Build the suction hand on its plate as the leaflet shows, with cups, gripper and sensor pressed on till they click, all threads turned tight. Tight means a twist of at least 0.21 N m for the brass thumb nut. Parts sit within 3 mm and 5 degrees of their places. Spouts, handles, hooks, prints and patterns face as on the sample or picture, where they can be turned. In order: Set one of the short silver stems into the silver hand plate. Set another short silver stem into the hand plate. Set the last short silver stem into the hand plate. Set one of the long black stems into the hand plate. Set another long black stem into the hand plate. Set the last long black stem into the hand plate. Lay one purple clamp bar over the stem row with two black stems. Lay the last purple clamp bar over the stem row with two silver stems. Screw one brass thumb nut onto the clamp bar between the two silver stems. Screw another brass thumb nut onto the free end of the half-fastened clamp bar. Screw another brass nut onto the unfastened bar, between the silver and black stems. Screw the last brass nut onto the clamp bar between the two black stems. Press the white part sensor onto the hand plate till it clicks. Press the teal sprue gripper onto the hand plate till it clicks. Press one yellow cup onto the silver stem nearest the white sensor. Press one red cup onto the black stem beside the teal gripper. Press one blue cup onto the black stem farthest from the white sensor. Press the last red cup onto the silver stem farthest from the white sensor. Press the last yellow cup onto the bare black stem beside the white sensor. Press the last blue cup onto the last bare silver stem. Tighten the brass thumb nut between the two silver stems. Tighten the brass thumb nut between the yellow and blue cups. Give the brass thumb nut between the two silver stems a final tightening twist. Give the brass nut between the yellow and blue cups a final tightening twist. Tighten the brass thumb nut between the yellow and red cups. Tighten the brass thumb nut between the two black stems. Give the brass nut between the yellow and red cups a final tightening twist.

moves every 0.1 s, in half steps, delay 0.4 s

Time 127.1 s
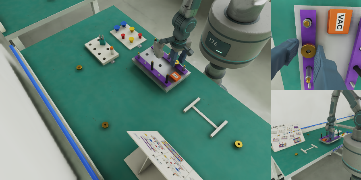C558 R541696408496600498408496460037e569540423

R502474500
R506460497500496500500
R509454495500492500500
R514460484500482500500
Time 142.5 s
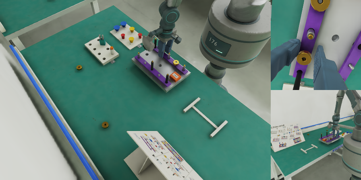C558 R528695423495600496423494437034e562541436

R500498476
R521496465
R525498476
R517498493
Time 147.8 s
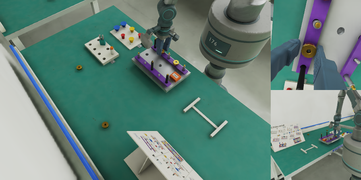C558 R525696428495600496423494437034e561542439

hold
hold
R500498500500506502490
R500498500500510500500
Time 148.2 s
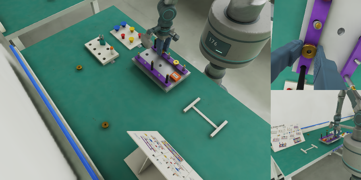C558 R525696428496600496423494437028e560542439

R500498500500510500500
hold
hold
hold
hold
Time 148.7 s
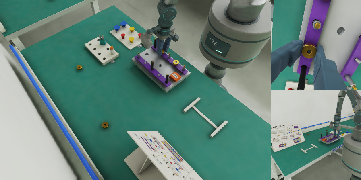C558 R525696428496600496421494439028e560542439

hold
R500498500500506502500
R500498500500510502500
R500498500500512500500
R500498500500510500500
R500498500500508500500
hold
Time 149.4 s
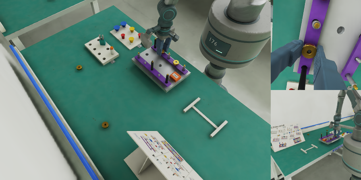C558 R525696428495600496420494440028e560542439

hold
R500496498498504500510
R500496498498504500509
hold
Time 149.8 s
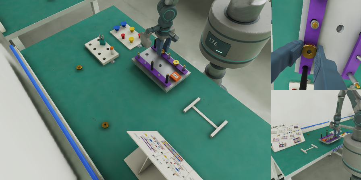C558 R525696428495600497418494444028e560542439

hold
R502498500
R502498500
R500498498
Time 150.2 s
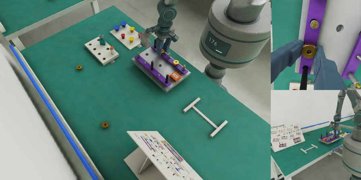C558 R525696428495600496417494444028e560542439

hold
hold
hold
R504486499
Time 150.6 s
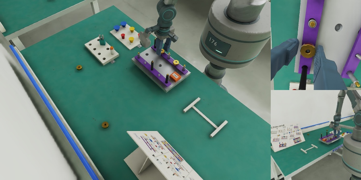C558 R525696428495600496416494446037e560542439

R504472499
R502448500
R502430502
R502420502
R504426499
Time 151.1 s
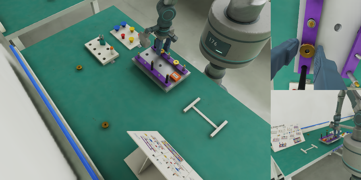C558 R524695428495600496416494446037e561542439

R502448500
R502470500
hold
hold
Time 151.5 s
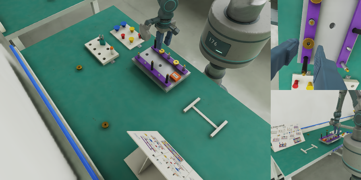C558 R525683428495600496416494446037e570533442

R502498500
hold
hold
B501497500
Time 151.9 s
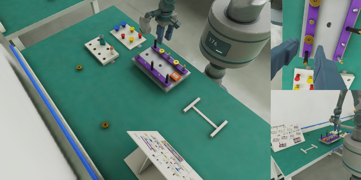C558 R525676428495600496416494446037e575529443

B506488500
B512476500
R496500503500500500500 B518463500
B523452500
R501498504 B526445500
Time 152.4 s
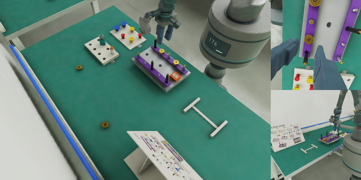C558 R524676428495600496416494446037e575529443

B528441500
B528441500
B527444500
B524451500
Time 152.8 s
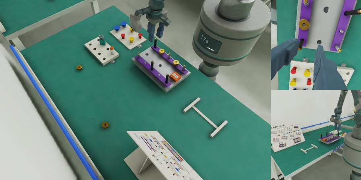C558 R511676434495600497416494446037e562530450

B519460501
B513472501
B507486500
hold
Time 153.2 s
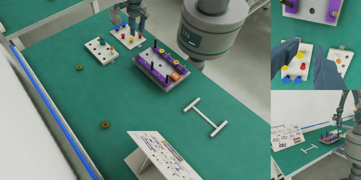C558 R488676446495600496416494446037e539529461

hold
hold
hold
hold
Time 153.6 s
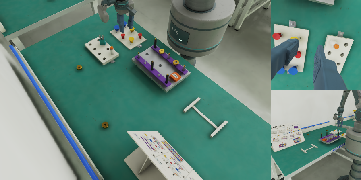C558 R476676452495600496416494445037e527529467

hold
hold
R493500495500502500500
R480504489500504500503
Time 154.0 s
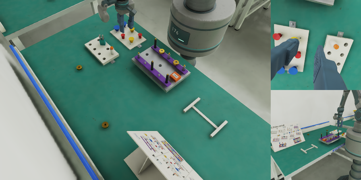C558 R476676452495600496416494446037e527529467

R460510478500506500500
R442516466502506498500
R423522457502508498500
R410526449502508498500
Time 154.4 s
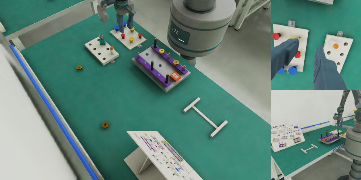C558 R475676451495600496416494446037e526530467

R403526448500510500500
R401526446500508500500
R401528446500508500500
R401530446500508500500
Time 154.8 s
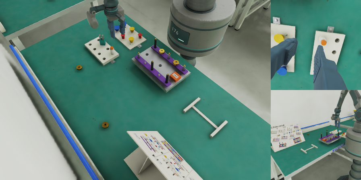C558 R462680444497600498413496451040e518536463

R403530446500508500500
R403528446500508500500
R403530446500508500500
R405530447500508502500
